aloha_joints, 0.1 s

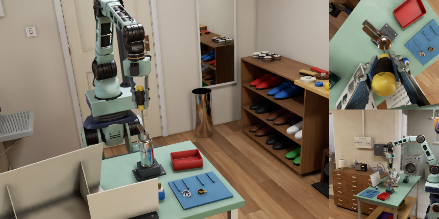R joints -7 21 -3 87 0 72 37, 536 46 326, 1 -1 -100, 54 84 0, 28. Torso joints 443. Base. Camera 1865 -289 838, -88 29 -37, 34 94 -8
[-0.130, 0.371, -0.044, 1.514, 0.008, 1.249, 0.652, 0.20, 0.443, 0.000, 0.000, 0.000]

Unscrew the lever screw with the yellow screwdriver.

[-0.060, 0.367, 0.040, 1.527, -0.018, 1.236, 0.172, 0.14, 0.442, 0.000, 0.000, 0.000]
